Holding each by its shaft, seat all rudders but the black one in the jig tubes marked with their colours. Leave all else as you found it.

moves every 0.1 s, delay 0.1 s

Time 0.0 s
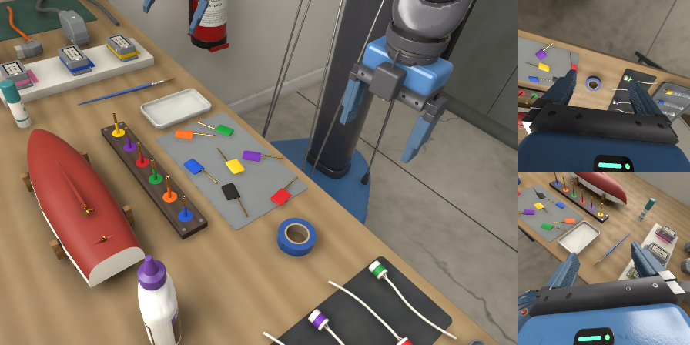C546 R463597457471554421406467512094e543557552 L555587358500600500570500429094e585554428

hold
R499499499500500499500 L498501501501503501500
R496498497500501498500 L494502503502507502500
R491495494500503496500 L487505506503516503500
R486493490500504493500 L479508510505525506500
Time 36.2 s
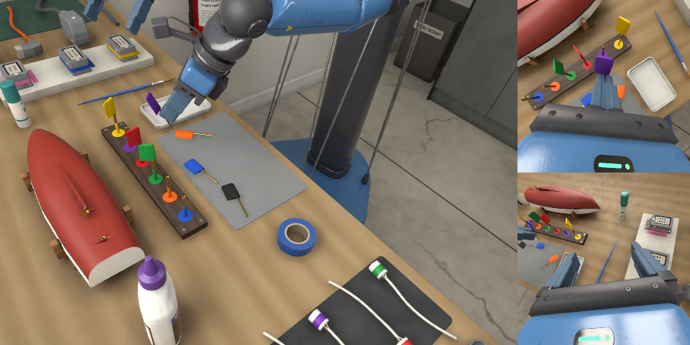C546 R437593440468564430409500542094e516570531 L468608389436577496501506600002e570564439

L465497497501487528500
L475499498501489523500
L484501498501491516500
L492502499501493510500
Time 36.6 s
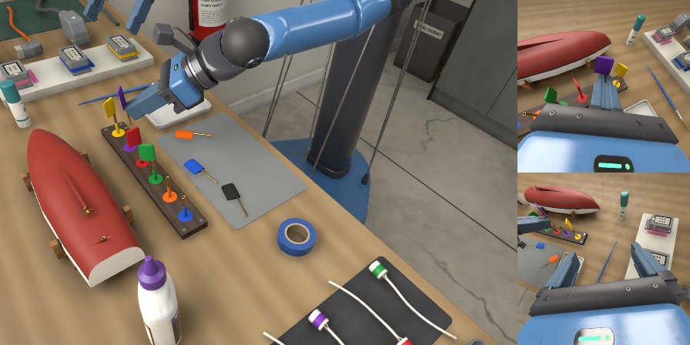C546 R437593440468564430409500542094e516570531 L457607388417553487485502599002e571564441

L498502500500496505500
L500501500
hold
hold
hold
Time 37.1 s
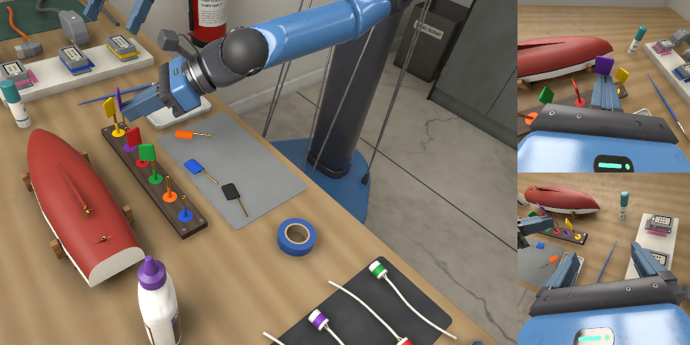C546 R437593440468564430409500542094e516570531 L455607388414548482480500598002e571565442

L500501500
L500503500
L500504500
L500505500
L501504501
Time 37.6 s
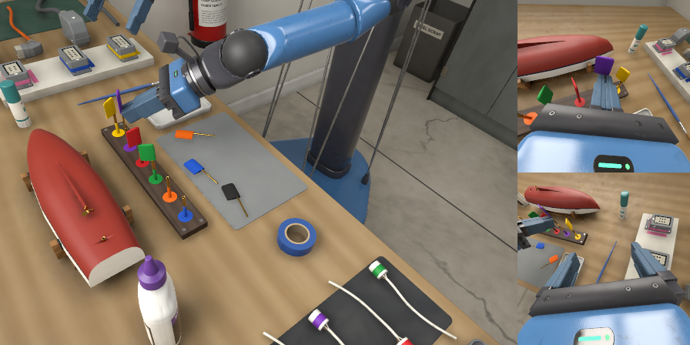C546 R437593440468564430409500542094e516570531 L455609388414548483480500598002e571565441

L500503500
hold
hold
hold
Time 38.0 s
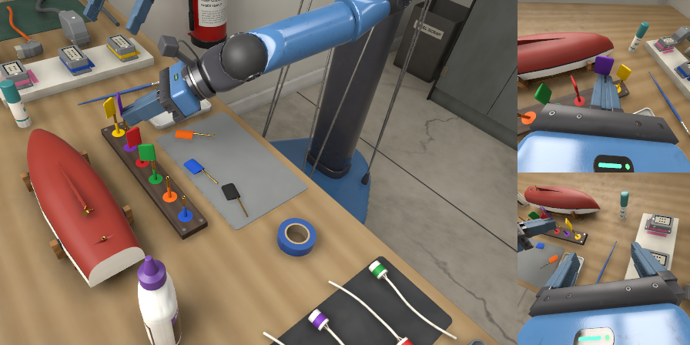C546 R437593440468564430409500542094e516570531 L455610388414548483480500598002e571565441

hold
L500504500
L500510500
L500512500
L501513500
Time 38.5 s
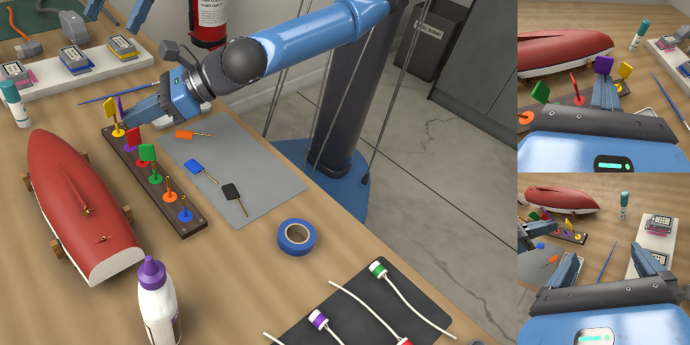C546 R437593440468564430409500542094e516570531 L455612388414547482480500598002e570564441

L500511500
L500506500500500500514
hold
L500500500
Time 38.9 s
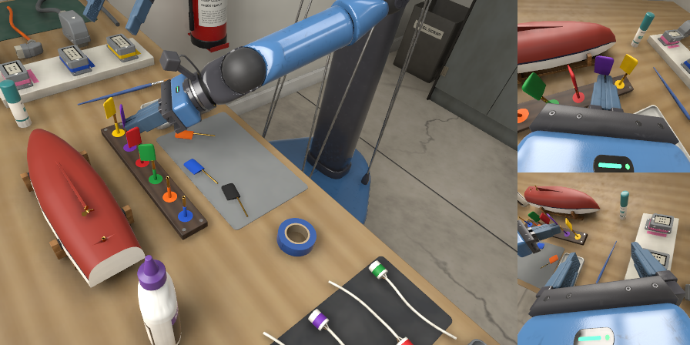C546 R437593440468564430409500542094e516570531 L455616388414548483480500598003e570564440

hold
hold
hold
hold
L503500501
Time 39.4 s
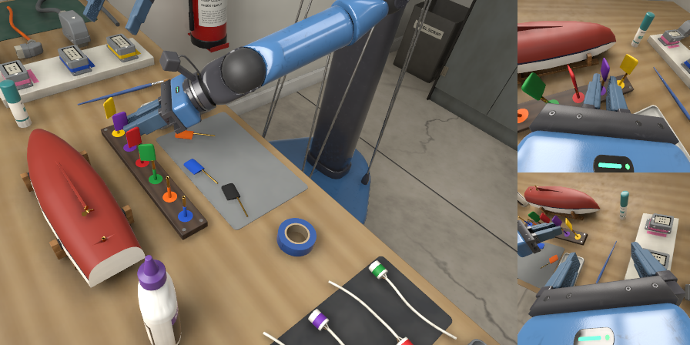C546 R437593440468564430409500542094e516570531 L455616388414548482480500598016e569564440

L508500502
L516500503499502498500
L521500503497505496500
L524500502495508492500
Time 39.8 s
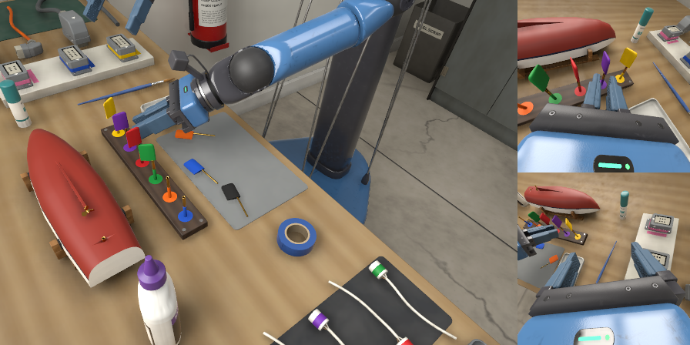C546 R437593440468564430409500542094e516570531 L460616388414549484482502598016e573565442

L524501501492511487500
L524502500490515483500
L524502498488518480500
L524502496487518478500
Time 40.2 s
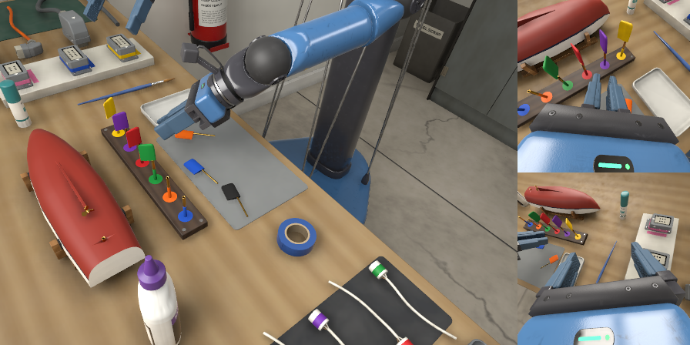C546 R437593440468564430409500542094e516570531 L471617389424564492503517599016e577567443

L525502495488518476500
L524501494488517475500
L522501493488516475500
L518501491488515475500
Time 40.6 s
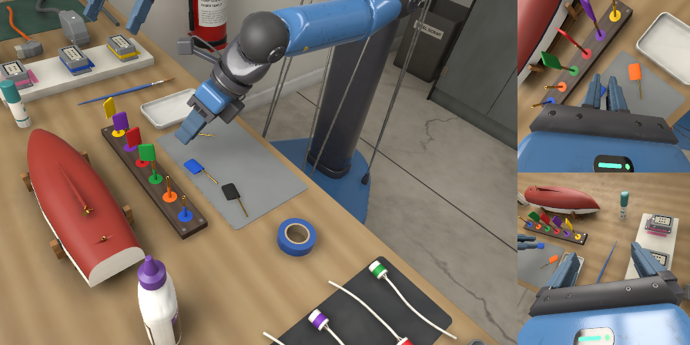C546 R437593440468564430409500542094e516570531 L482618386449586494536528589016e575566440

L516501490489514474500
L514501489489513474500
L512501487489512474500
L509502487489510474500
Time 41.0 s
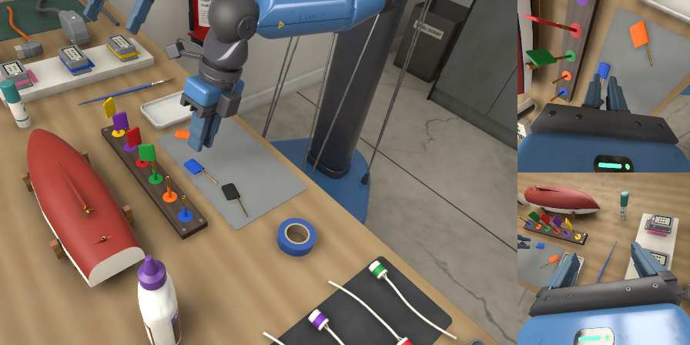C546 R437593440468564430409500542094e516570531 L489619381482597484564524573016e566562437

L506502489489509474500
L504503491490507476500
L503504493491505480500
L502504495493503484500
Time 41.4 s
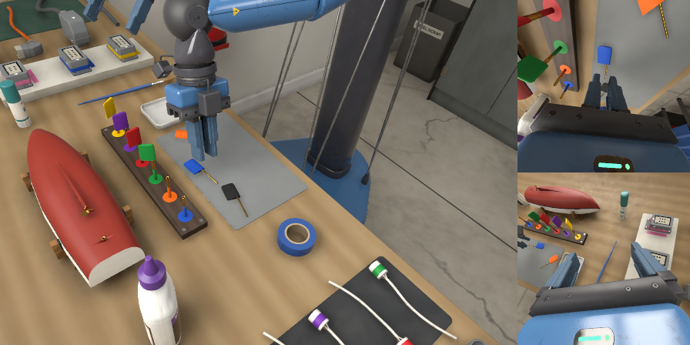C546 R437593440468564430409500542094e516570531 L491620376518593467579507561016e550552433

L502503497495502488500
L501501498497502493500
L500501500498501497500
hold
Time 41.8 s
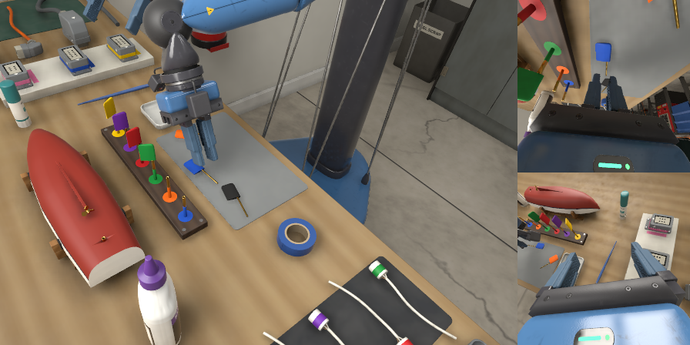C546 R437593440468564430409500542094e516570531 L492621375528588462581500559016e544547432

hold
L500499500
hold
L500501500
L501506499
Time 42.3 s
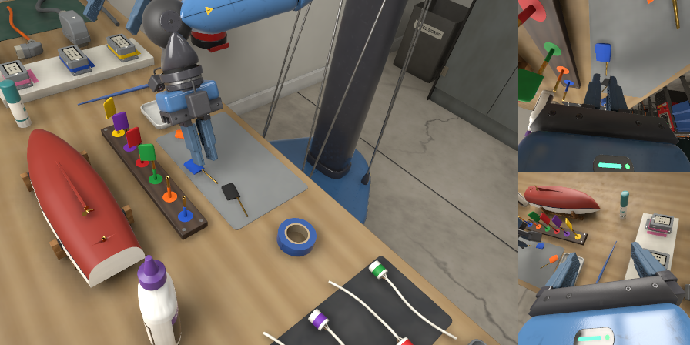C546 R437593440468564430409500542094e516570531 L492621375528588461581500559016e544547432

L502511498
L502514498
L502514499
L501512500
